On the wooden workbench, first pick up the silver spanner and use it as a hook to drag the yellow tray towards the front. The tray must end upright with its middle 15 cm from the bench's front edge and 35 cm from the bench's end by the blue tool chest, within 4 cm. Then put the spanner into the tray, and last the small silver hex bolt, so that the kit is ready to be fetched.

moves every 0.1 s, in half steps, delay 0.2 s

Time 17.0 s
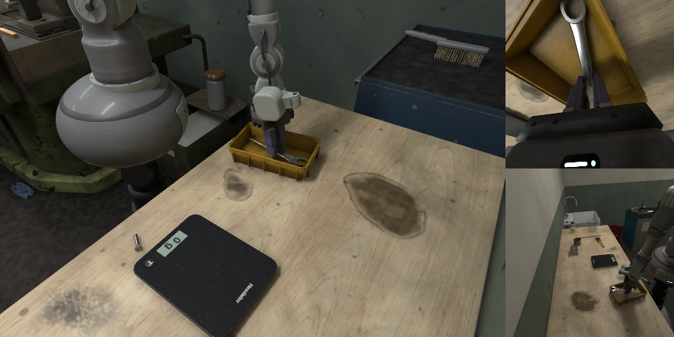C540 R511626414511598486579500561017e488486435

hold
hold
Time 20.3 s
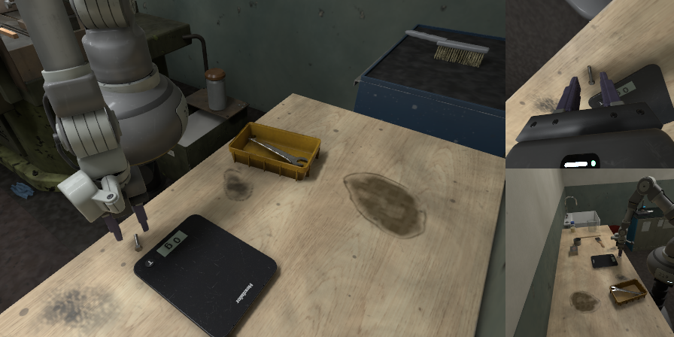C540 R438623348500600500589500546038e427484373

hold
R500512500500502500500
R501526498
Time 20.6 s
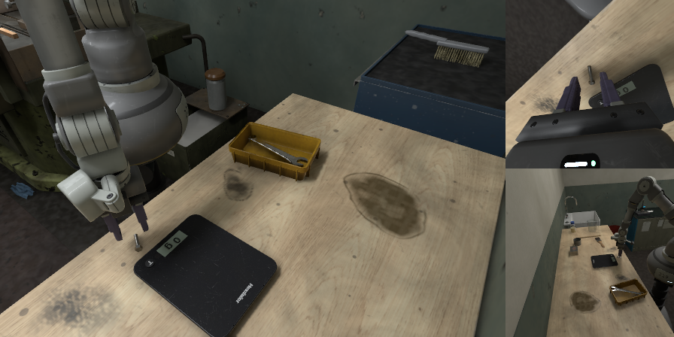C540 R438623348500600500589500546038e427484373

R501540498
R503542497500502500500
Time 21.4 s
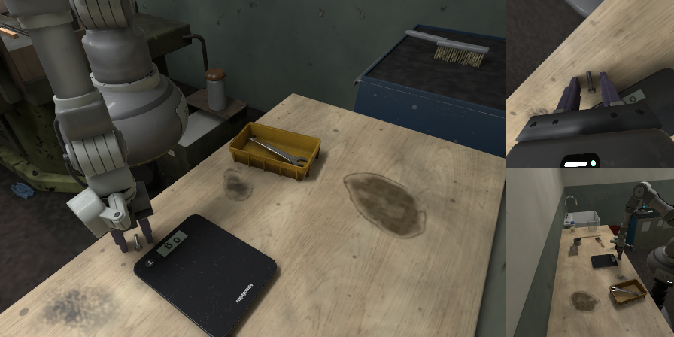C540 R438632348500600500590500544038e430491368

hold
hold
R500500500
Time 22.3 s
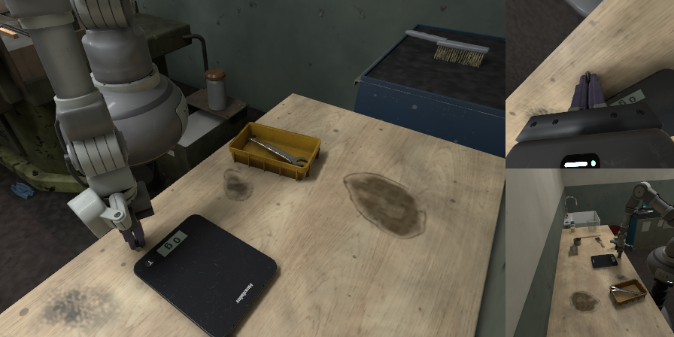C540 R438632348500600500590500544006e430492368

R505418507
R514396517
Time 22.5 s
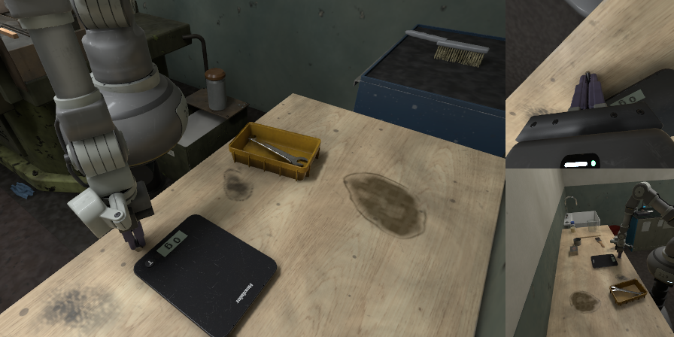C540 R438631348500600500590500544006e430489370

R534400543
R554418569
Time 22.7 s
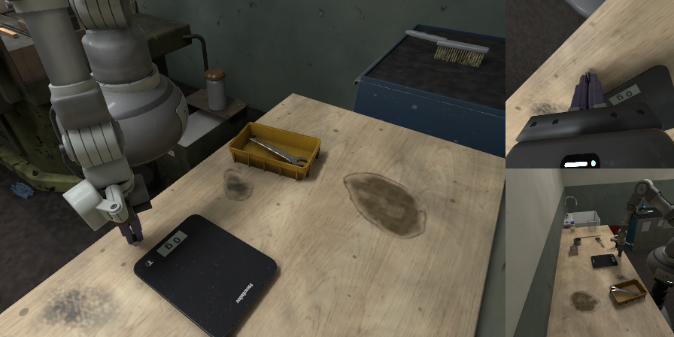C540 R439623348500600500590500544006e428482375

R574452591
R583476602
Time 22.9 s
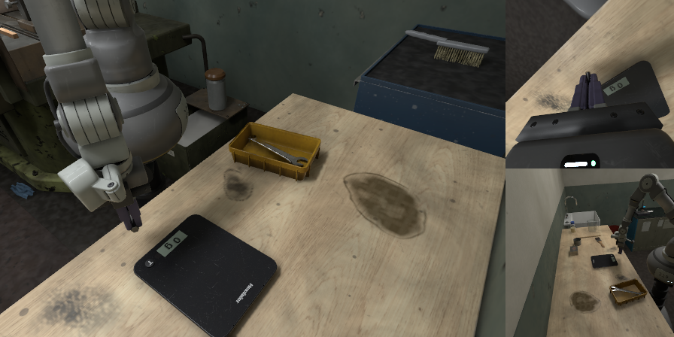C540 R441615351500600499590500544006e430476381

R587494608
R585498609
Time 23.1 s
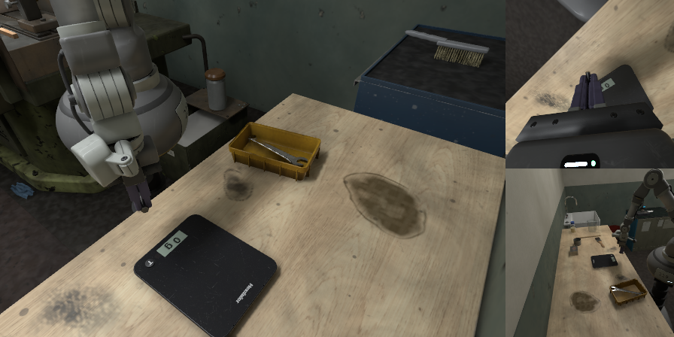C540 R448611359500600499590500544006e435472387

R588500609
R588500609
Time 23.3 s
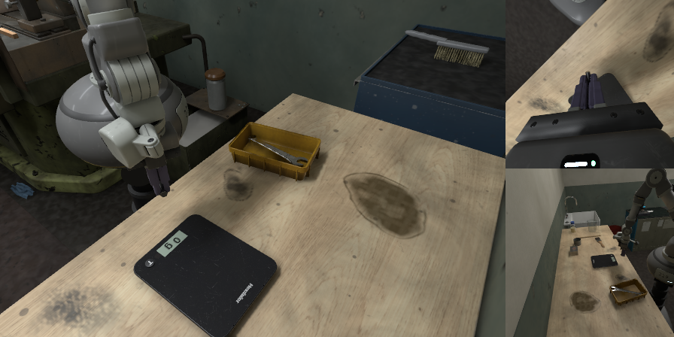C540 R455610368500600500590500544006e442471392

R588500609
R587498608
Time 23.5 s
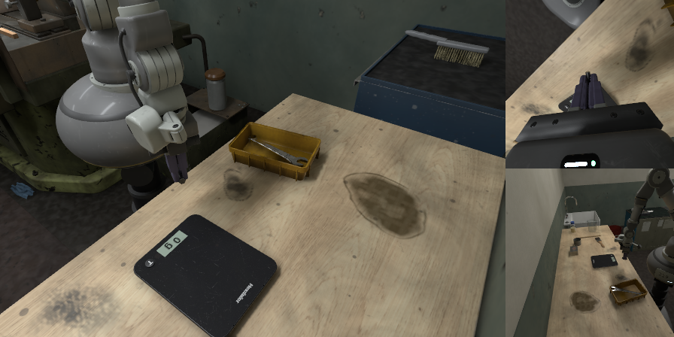C540 R463610377500600500590500544006e449470397

R585498609
R585500609
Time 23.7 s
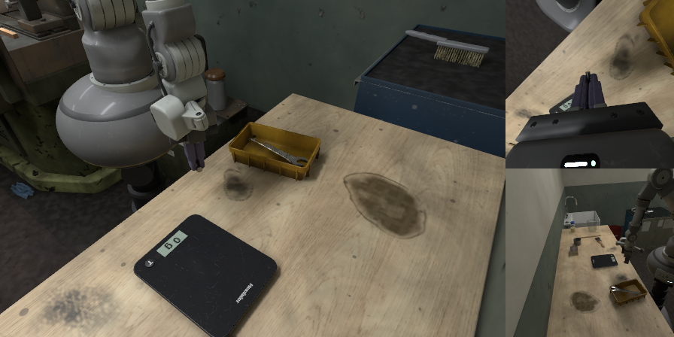C540 R470610386500600500590500544006e456470404

R585500606
R583502602
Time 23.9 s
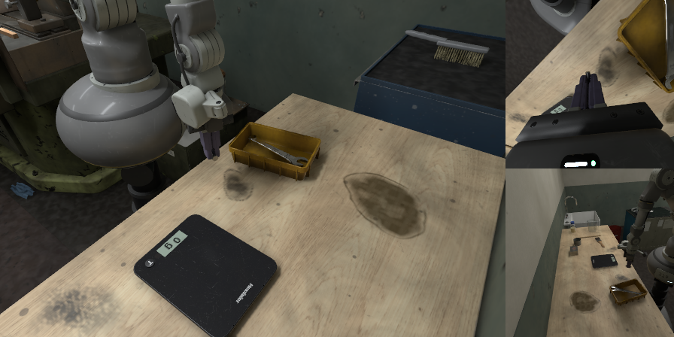C540 R477610395500600500590500544006e461470411

R573512590
R557522574
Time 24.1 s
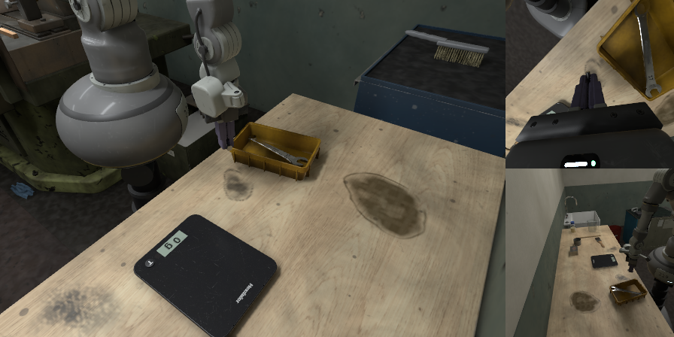C540 R485610404500600500590501544006e466470418

R537532549
R520532526
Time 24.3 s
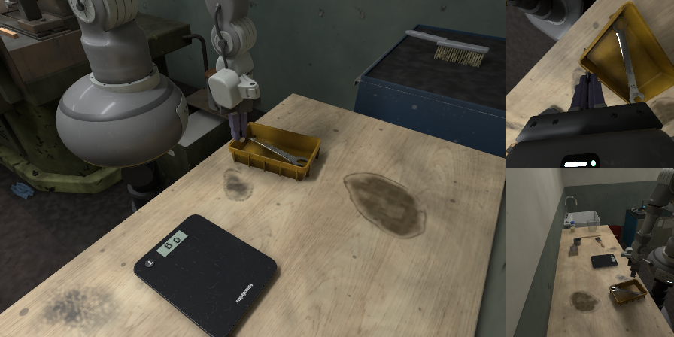C540 R490611410500600500590501544006e469471421

R508522509
hold
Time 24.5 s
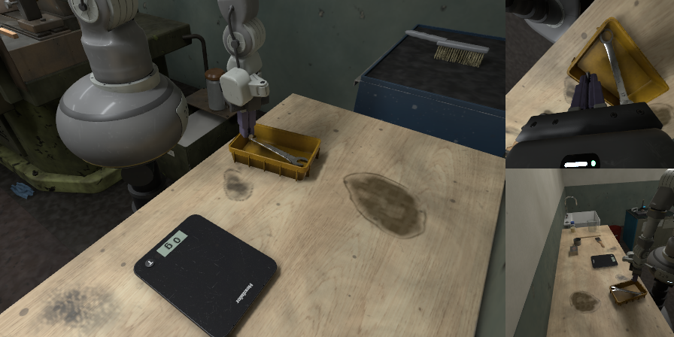C540 R494614416499600500590501544006e474474424

hold
R498500499
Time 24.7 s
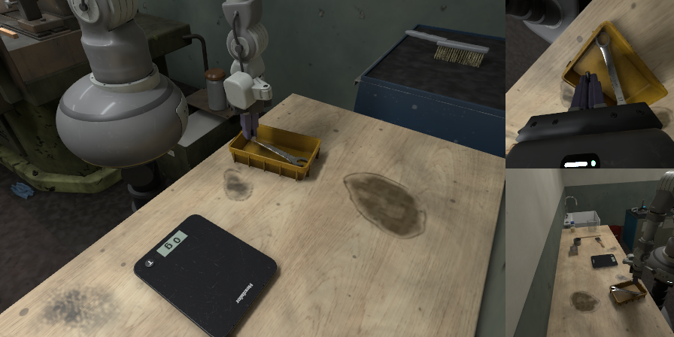C540 R495616417500600500590500544006e475475424

hold
hold
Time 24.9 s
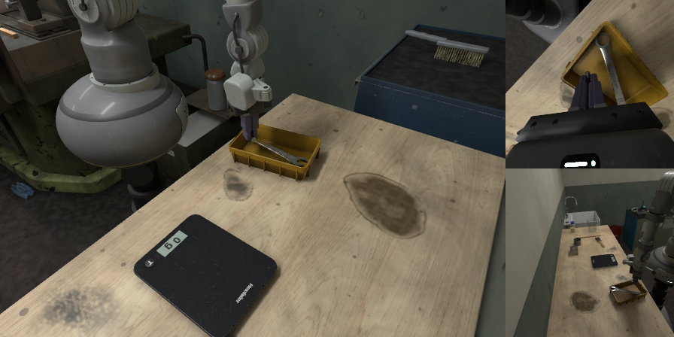C540 R495616417500600500590500544006e475475424

R500518500
R502538501
R503560503
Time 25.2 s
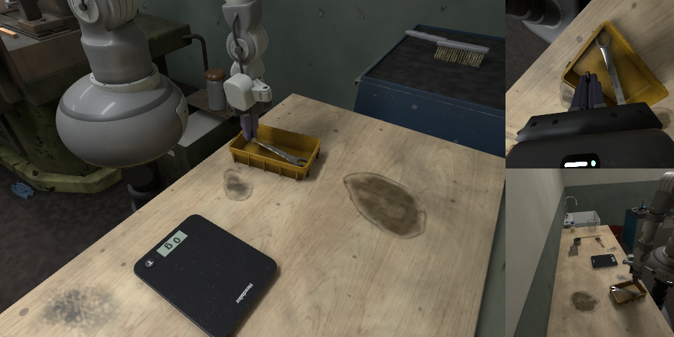C540 R494617417500600500590500544006e476476424

R503568503
R500560503
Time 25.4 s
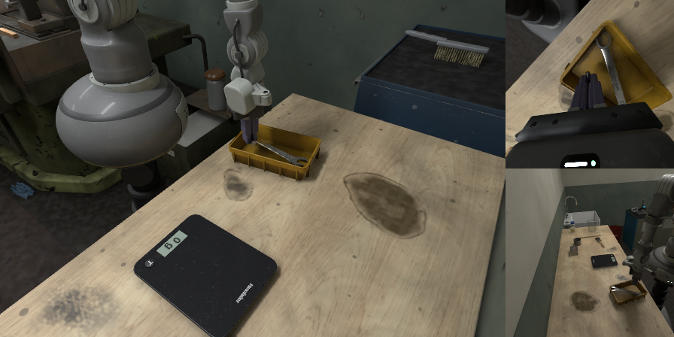C540 R495622417500600500590500544006e479480422

R499544502498500499518
R500524500
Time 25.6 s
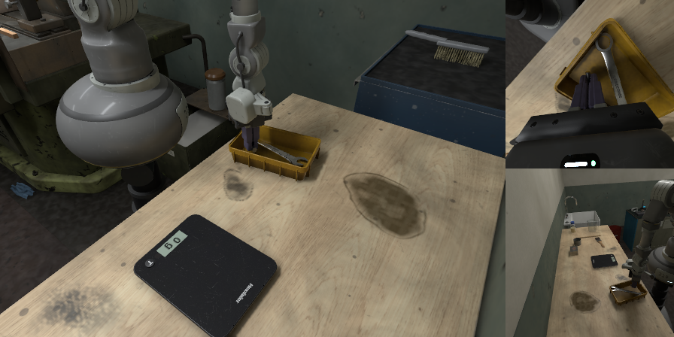C540 R495626417500600500590500544006e482482422

R500512500
hold
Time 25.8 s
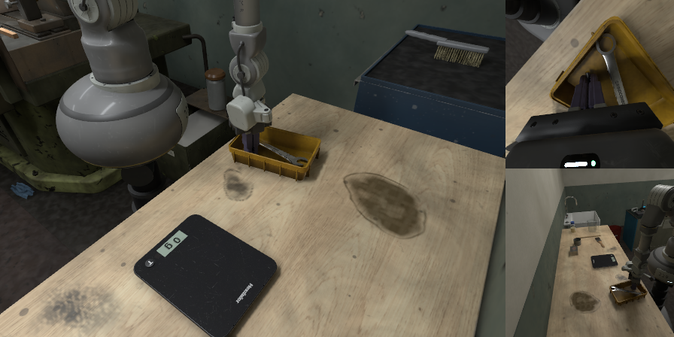C540 R495630417500600500590500544006e486487421

hold
hold
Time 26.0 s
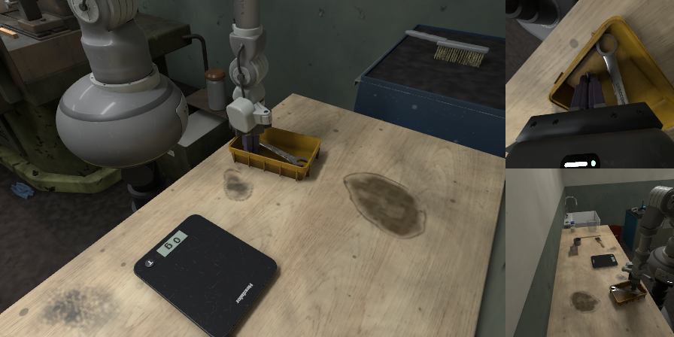C540 R495631417500600500590500544021e486488420

hold
hold
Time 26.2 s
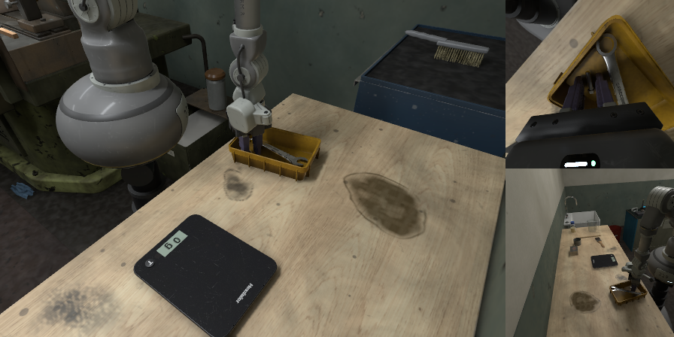C540 R495631417500600500590500544024e486488420

R499476502
R499450502
R500412500
R497386500500500500540
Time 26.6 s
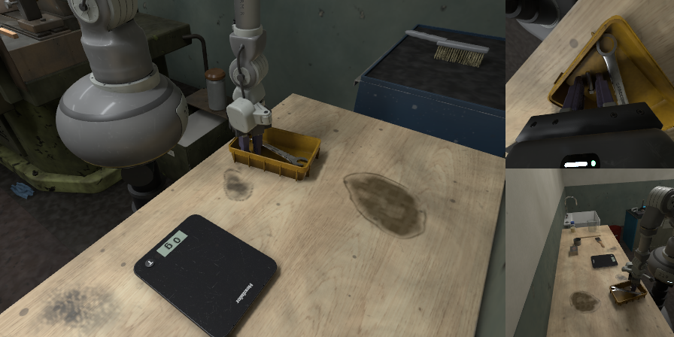C540 R495629417500600500590500544024e484485421

R490370502502500501540
R482368505502500501540e383400533
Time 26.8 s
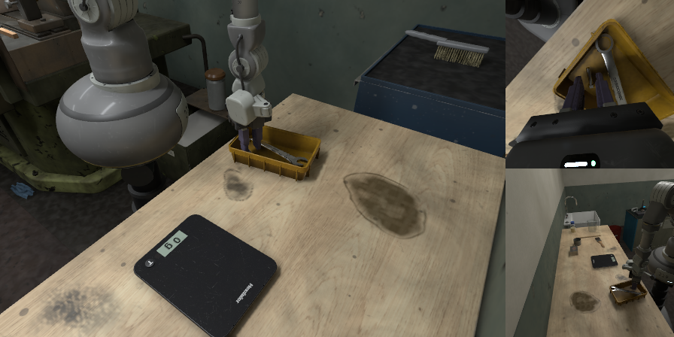C540 R495624417500600500590500544024e482482422

R478380507502500501540
R478396507500500500538
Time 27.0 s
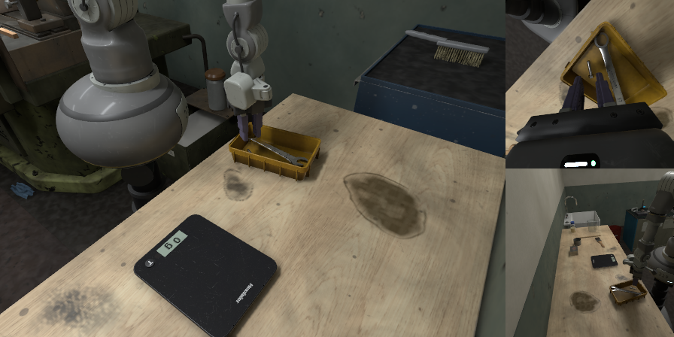C540 R494610417500600500590500544046e468469427

R482422505
R488446505
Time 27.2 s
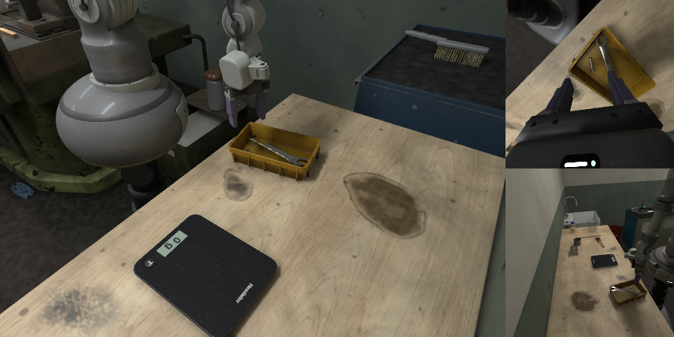C540 R492600418500600500590500544064e459462430

R493470502
R497486500
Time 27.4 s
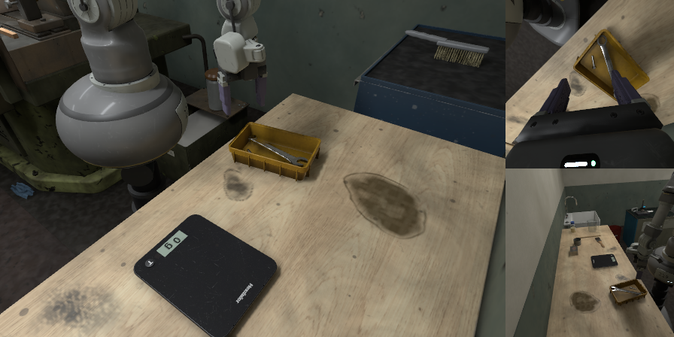C540 R491594418501600500590499544094e453459432

hold
hold
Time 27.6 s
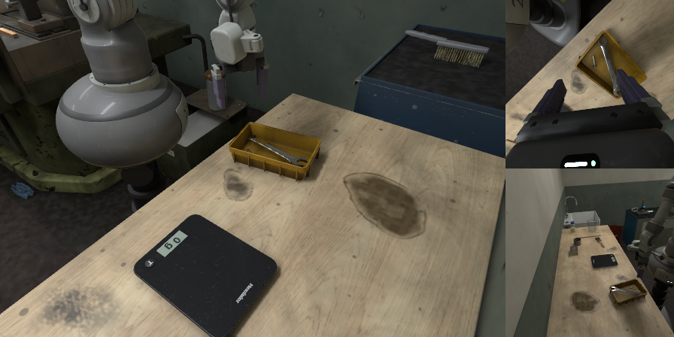C540 R490591419501600500590500544094e451458432

hold
hold
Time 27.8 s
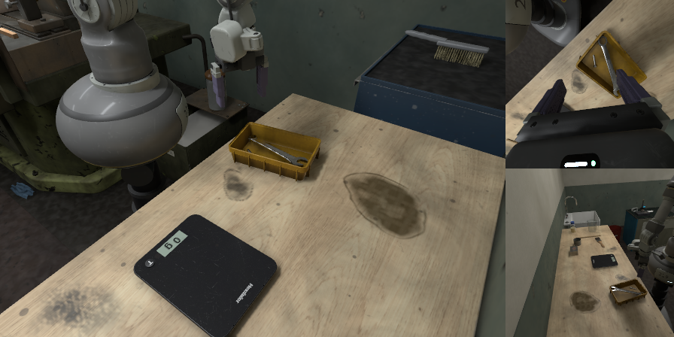C540 R490591419500600500590500544094e451458432

hold
hold
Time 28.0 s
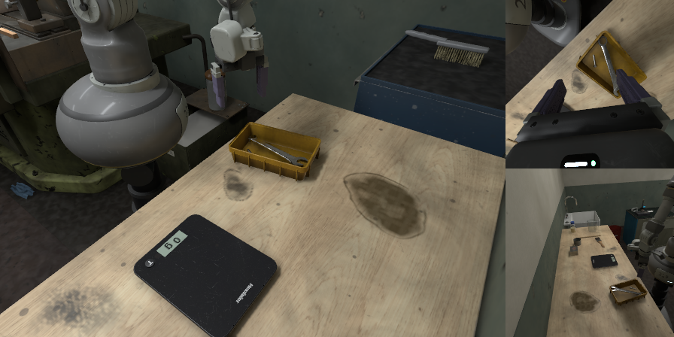C540 R490591419500600500590500544094e451458432

hold
hold
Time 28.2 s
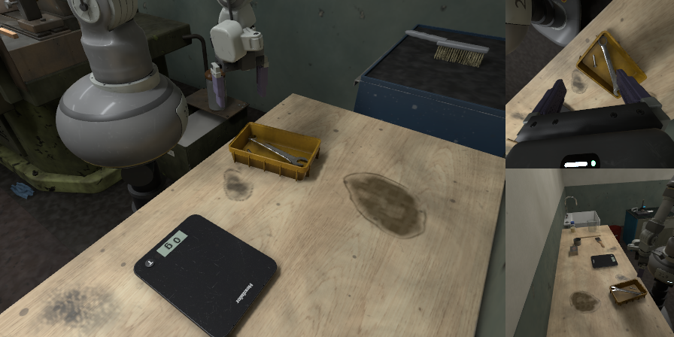C540 R490591419500600500590500544094e451458432

hold
hold
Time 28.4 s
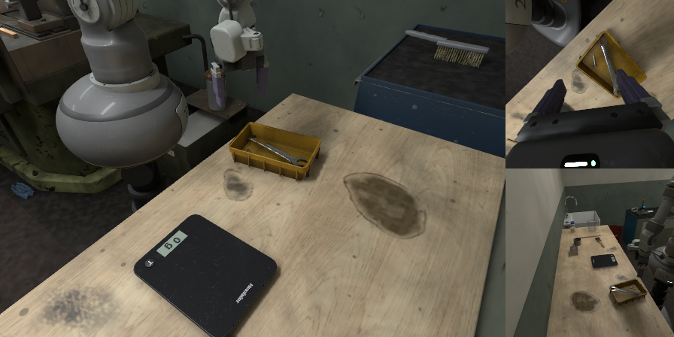C540 R490591419500600500590500544094e451458432

done
